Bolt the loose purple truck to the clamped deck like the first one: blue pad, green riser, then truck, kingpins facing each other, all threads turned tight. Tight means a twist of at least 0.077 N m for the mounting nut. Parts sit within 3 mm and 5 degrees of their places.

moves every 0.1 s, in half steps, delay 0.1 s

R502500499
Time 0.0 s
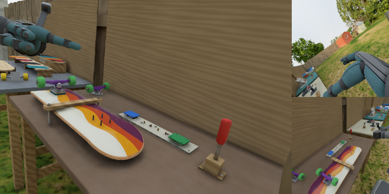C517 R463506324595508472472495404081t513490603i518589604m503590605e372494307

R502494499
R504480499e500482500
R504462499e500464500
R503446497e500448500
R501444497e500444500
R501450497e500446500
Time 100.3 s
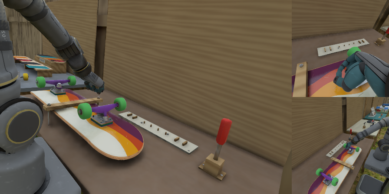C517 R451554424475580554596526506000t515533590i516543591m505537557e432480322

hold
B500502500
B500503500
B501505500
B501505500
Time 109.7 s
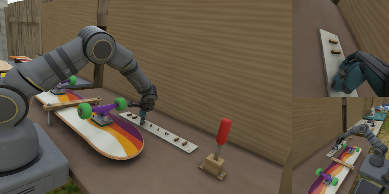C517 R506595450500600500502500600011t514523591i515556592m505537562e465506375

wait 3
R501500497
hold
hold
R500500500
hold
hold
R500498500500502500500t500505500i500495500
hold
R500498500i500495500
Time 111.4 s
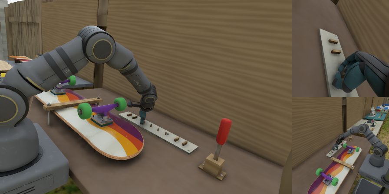C517 R506595450500600500503500600001t514528591i516547593m505537562e465506375

Rt500503498i500498497m500500498
Ri501497497m500500497
Rt501505498i501496498
Rm500500497
hold
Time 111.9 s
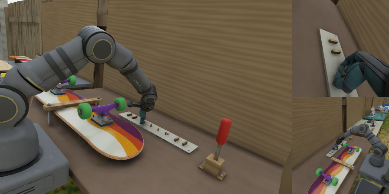C517 R506595450500600500503500600001t514528590i516546592m505537560e465506375

Rm500500497
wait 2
R500492500m500500498
R500482500
R494468496496494501500
R485454488493484505500
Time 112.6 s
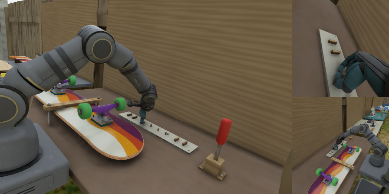C517 R506594450500600500503500600000t515528590i516546592m505537555e465505375

R467434480486468507500
R452416470480454509500
R438402462474442509500
R434396457471438508500
R432392456468436507500
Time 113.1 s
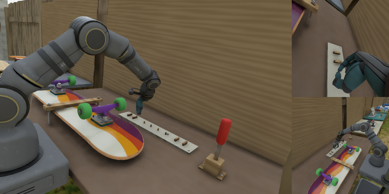C517 R499580445497599489479510597000t515529590i516546592m505537555e459500374

R430392457468436505500
R427392455466436501500
R425398454468434499500
R420412452470432498500
R414430447472426499500
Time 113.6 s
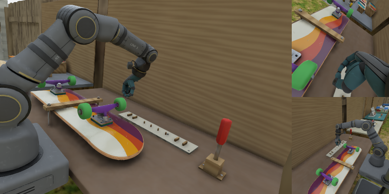C517 R484557435506594467438529573000t515529590i516546592m505537555e452494374

R411454444475424502500
R409478440479422505500
R412512442481424513500
R420544447486430520500
R444580462491450529500
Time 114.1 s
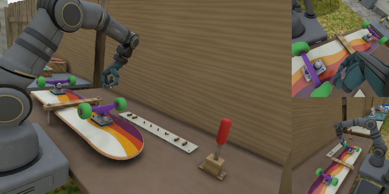C517 R466548424525588460410537524000t515529590i516546592m505537555e442488371

R471600478495472534500
R492600490499488532500
R501582496498496526500
R501550497501500516500
hold
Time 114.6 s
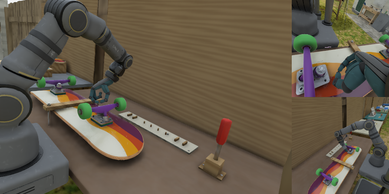C517 R459567419516591462402517501000t515529590i516546592m505537555e447491374

hold
hold
R502500499
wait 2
R509504490500498500500
R519508483
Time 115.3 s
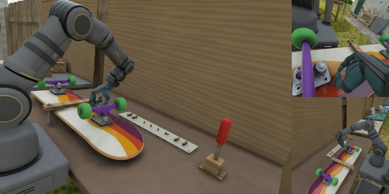C517 R459570419512592462401514502000t515529590i516546592m505537555e448492375

R524510477
R524510477500498500500
R519508483
R516506486
R510504492
